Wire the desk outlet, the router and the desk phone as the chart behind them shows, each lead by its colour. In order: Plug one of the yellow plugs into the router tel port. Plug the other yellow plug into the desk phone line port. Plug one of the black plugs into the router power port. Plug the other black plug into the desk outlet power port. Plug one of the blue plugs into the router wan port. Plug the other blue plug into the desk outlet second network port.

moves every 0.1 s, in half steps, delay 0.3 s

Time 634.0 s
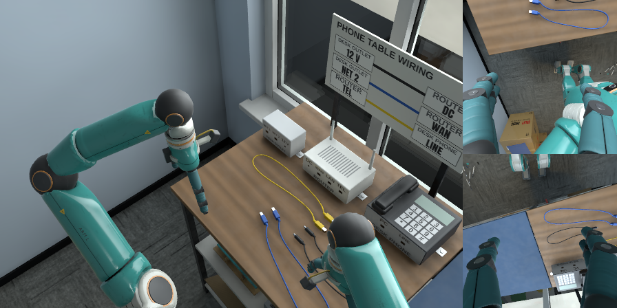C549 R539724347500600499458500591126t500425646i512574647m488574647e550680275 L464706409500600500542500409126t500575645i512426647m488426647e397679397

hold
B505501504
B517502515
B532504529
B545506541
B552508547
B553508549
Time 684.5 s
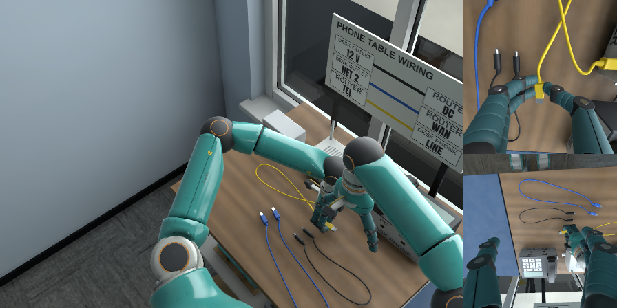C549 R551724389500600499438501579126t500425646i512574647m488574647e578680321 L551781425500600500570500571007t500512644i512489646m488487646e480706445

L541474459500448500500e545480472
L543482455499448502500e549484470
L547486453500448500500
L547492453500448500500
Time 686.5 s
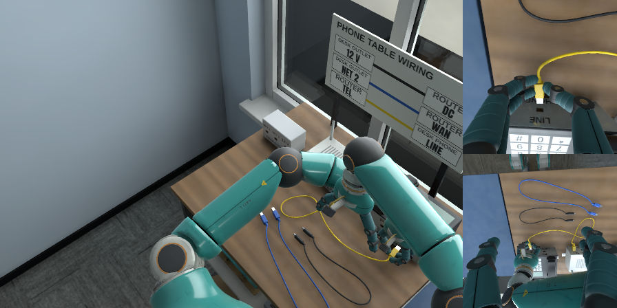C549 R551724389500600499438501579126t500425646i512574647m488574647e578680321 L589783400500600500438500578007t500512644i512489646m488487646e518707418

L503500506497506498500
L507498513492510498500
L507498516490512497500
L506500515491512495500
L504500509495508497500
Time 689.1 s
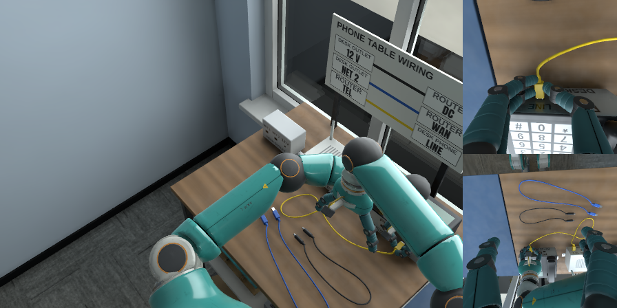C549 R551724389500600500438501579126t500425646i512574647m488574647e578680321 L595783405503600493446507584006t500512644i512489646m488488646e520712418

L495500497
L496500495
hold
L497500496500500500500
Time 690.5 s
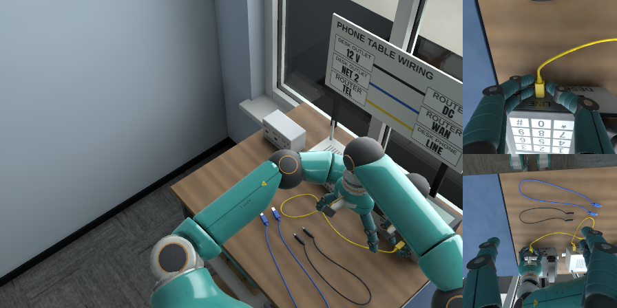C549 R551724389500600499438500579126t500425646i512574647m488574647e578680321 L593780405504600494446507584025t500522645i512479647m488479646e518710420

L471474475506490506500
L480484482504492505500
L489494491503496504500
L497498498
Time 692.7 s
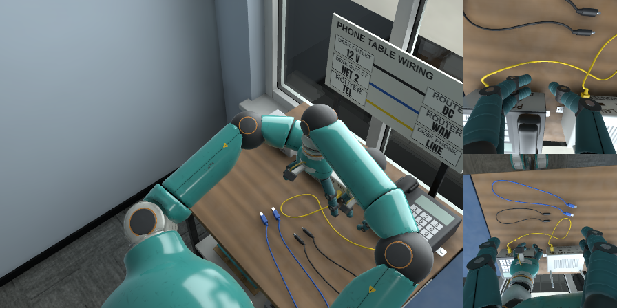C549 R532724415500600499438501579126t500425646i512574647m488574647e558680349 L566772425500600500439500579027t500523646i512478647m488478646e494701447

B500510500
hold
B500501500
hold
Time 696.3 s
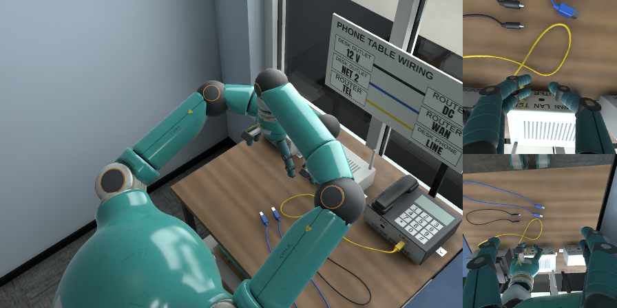C549 R512724443500600499439500579126t500425646i512574647m488574647e538680375 L546772452500600500439500579027t500523646i512478647m488478646e475701474

hold
hold
hold
hold
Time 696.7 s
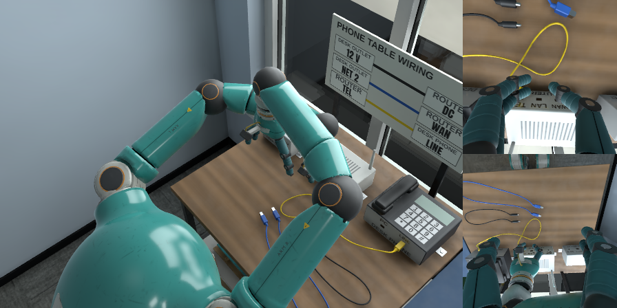C549 R511724444500600499439501579126t500425646i512574647m488574647e538680376 L545772453500600500439500579027t500523646i512478647m488478646e474701475

hold
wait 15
B498502500
B492508500
B485514500
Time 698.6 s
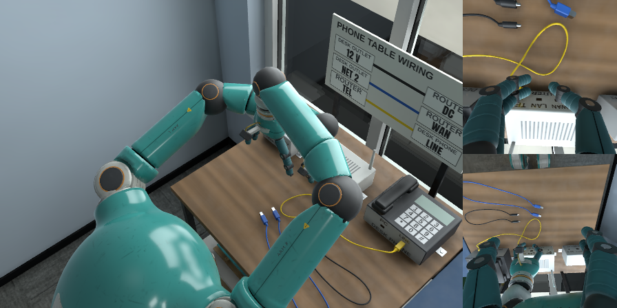C549 R511724443500600499439500579126t500425646i512574647m488574647e538680376 L545772453500600500439500579027t500523646i512478647m488478646e474701475

B482517500
B486513500
B494506500
B500503500
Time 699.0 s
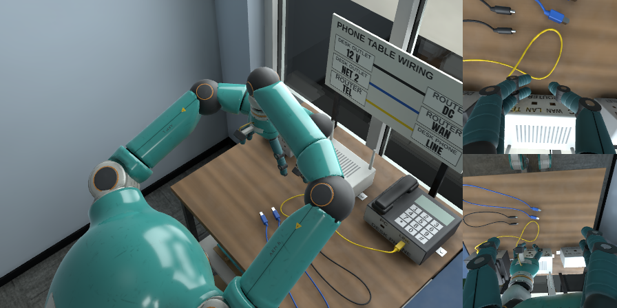C549 R502724444500600499439501579126t500425646i512574647m488574647e531680377 L536772454500600500439500579027t500523646i512478647m488478646e467701475

B502507500
B501513500
B500518500
B500522500
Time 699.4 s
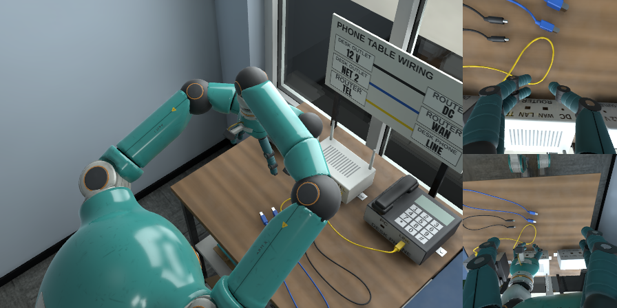C549 R501725446500600500439500579126t500425646i512574647m488574647e528680378 L535773455499600500439500579027t500523646i512478647m488478646e464701477

B500526500
B500530500
B500533501
B500535501
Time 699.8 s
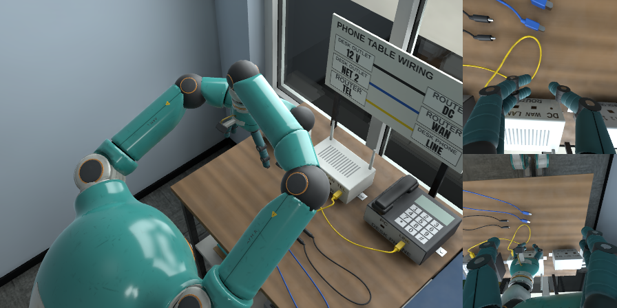C549 R495724454500600500439500579126t500425646i512574647m488574647e522680385 L529772464499600500439500579027t500523646i512478647m488478646e459701484

B500536500
B500536500
B500536501
B500536501
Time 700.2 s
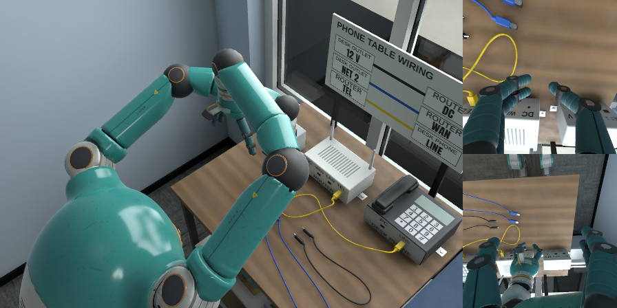C549 R485724466500600499439500579126t500425646i512574647m488574647e513680397 L519772476500600500439500579027t500523646i512478647m488478646e449701496

B500535500
B500533500
B500530500
B500527501
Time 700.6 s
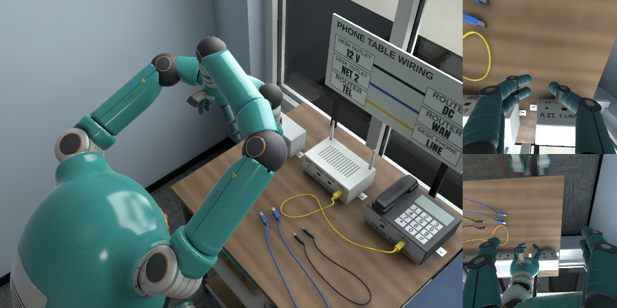C549 R475724479500600499438501579126t500425646i512574647m488574647e503680410 L509772489500600500439500579027t500523646i512478647m488478646e439701508

B500523501
B500519500
B500514500
B500510500
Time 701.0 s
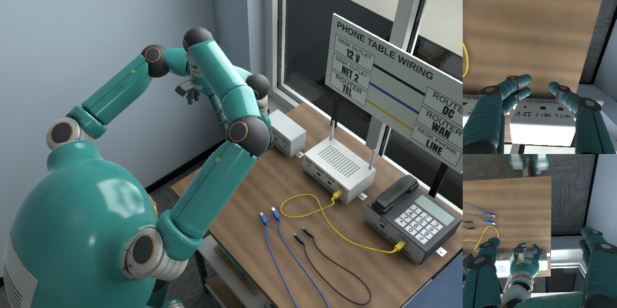C549 R468724488500600499438501579126t500425646i512574647m488574647e496680419 L502772498500600500438500579027t500523646i512478647m488478646e432701518

hold
hold
hold
hold
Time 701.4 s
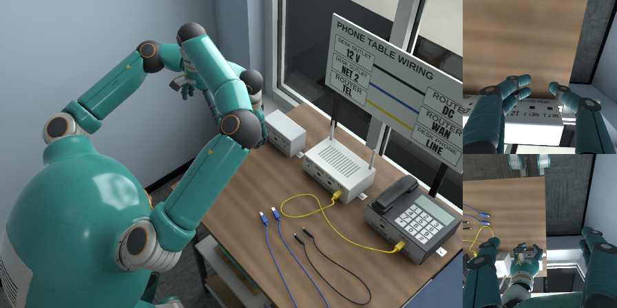C549 R466724491500600499438501579126t500425646i512574647m488574647e493680423 L500772500500600500438500579027t500523646i512478647m488478646e429701522

hold
hold
hold
hold
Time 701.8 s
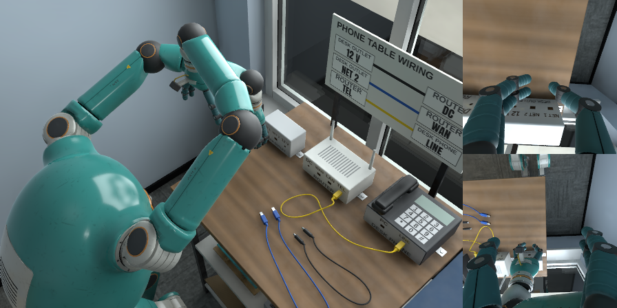C549 R466724490500600499438501579126t500425646i512574647m488574647e493680423 L500772500500600500438500579027t500523646i512478647m488478646e429701521

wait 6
R509506491500494500500t500501500i500499500m500499500 L491498504500502500500
R520516481501488503500t500510500i500490500m500490500 L480498512500504500500
R536528468500478504500t500512500i500488500m500488500 L464494523500508500500
R553540454500468504500t500511500i500489500m500489500 L448492535500512500500
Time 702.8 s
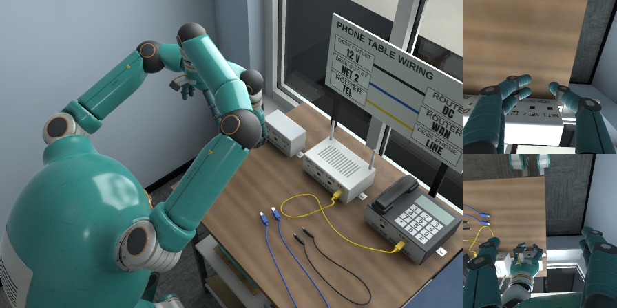C549 R466725490500600499438501578126t500425646i512574647m488574647e494680422 L500772500499600500439500579027t500523646i512478647m488478646e428701522

R567552441502458505500t500508499i500490499m500490499e565540433 L432490544500516500500
R577562431501452507500t500506500i500489500m500489500e565546420 L420490549500518500500
R582564427500450509500t500506500i500489500m500489500e560554417 L416488552500518500500
R585564426500450509500t500506500i500488500m500488500e551556416 L415490553500518500500
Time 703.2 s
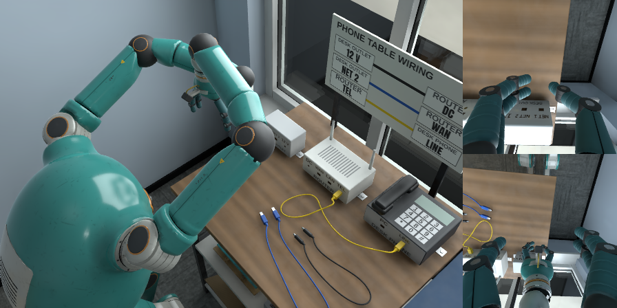C549 R477733480497600500421497561104t500439646i512559647m488559647e506687412 L489771508500600500446500584027t500523646i512478647m488478646e418698531

R582564427501450507500t500507500i500489496m500489496e541552415 L415490553499520502500
R582566427501448507500t500508500i500489492m500489492e531550419 L415488553499520502500
R582566427501448507500t500508500i500487485m500487485e524550420 L415488553502518501500
R584564428501448507500t500509497i500488487m500488487e517546425 L415488553502518501500
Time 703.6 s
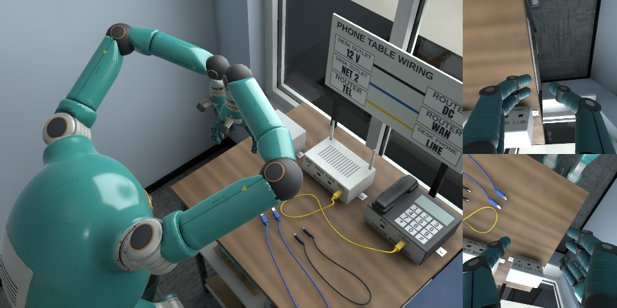C549 R495748464490600498404491528082t500446646i512545646m488545646e517699393 L470768519500600500458501591027t500523646i512478647m488478646e399696541

R584564428501448507500t500509493i500489491m500489491e509536434 L416488552499520502500
R584566428501448507500t500509490i500490497m500490497 L415488553499520502500
R582566427501450507500t500512486i500494499m500494499 L415490553500518500500
R578564429501450507500t500511490i500495500m500495500 L415490553500518500500
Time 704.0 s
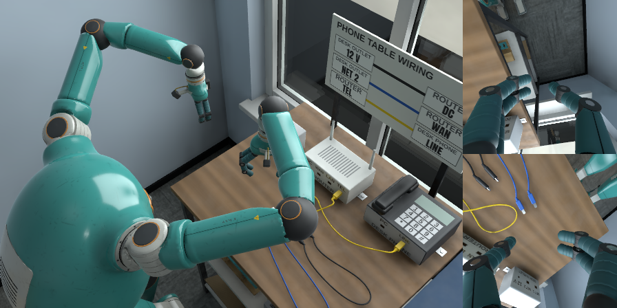C549 R511760450486599495401486494058t500455644i512531632m488531632e521708377 L454766529500600500470500595027t500523646i512478647m488478646e378696547

R573564435502454505500t500509494i500496500m500496500 L416488552500518500500
R564564442500460504500t500506498e498522474 L417488550502518501500
R550556455501470503500t500505499e500516484 L426490546501514503500
R538544469502480501500t500506500e500512488 L440492538499510502500
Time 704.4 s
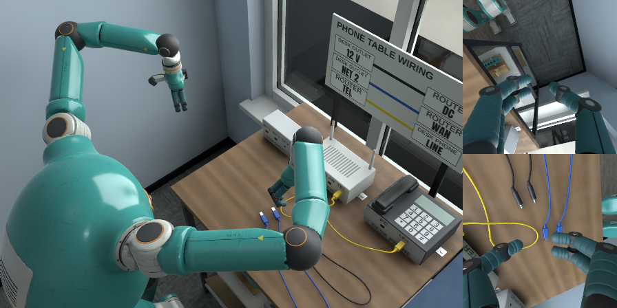C549 R528774434482598490411480458037t500469630i512523630m488523630e521716367 L436763541501600500484501599027t500523646i512478647m488478646e357700548

R526532478500490500500t500505500i500499500m500499500 L459496528500506500500
R514520487t500509497i500495498m500495498 L474498518
R506510494t500501500i500499500m500499500 L487498507
Rt500505498i500495498m500495498
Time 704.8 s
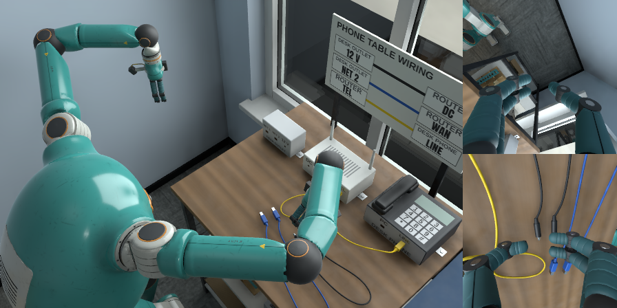C549 R538785424482597487422478442027t500476629i512521630m488521630e521719364 L421761550501600499494501600027t500523646i512478647m488478646e344703545

R500500500t500498502i500502501m500502501 L500500500
hold
R499500502500498500500i500501501m500501501
R500504500t500501499i500498500m500498500
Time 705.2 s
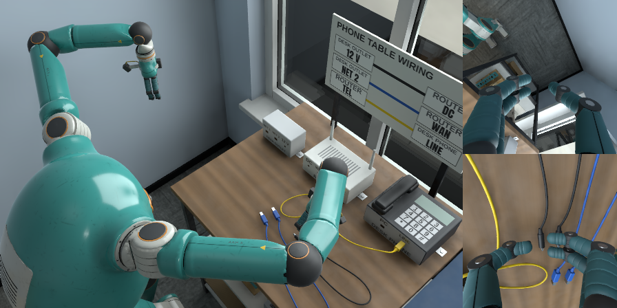C549 R539787423482597487422478441020t500481629i512518630m488518630e521719363 L418761552500600500494500600027t500523646i512478647m488478646e343703545

R499508497500496500500t500501500i500500501m500500501
R500510496500496500500i500500501m500500501
R500510496500496500500
R497510496500496500500
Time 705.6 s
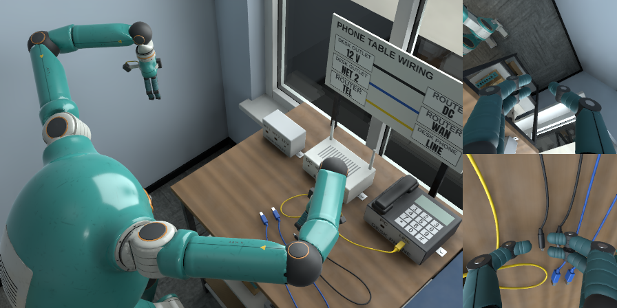C549 R539789423482597486423478440020t500480629i512518631m488518631e521720363 L418761552500600500494500600027t500523646i512478647m488478646e343703545

R497510498
R497510501
R496510503
R494508503
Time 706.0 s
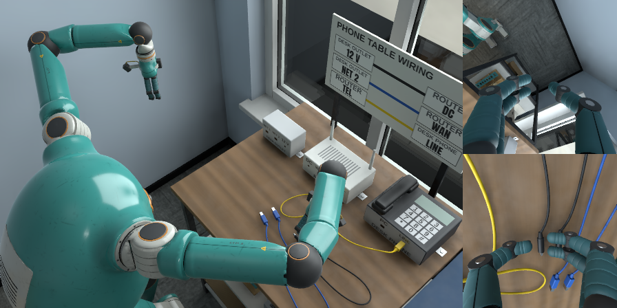C549 R539790422483597486425478438021t500480629i512518631m488518631e521720363 L418761552500600500494500600027t500523646i512478647m488478646e343703545

R495508502
R496506503
R496506503
R496506503
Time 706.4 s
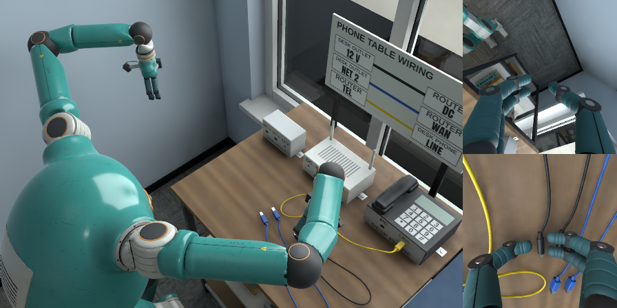C549 R538792423483597486425478438021t500480629i512518631m488518631e521721363 L418761552500600500494500600027t500523646i512478647m488478646e343703545

R497506501
R497506501
R496508503
R500500500
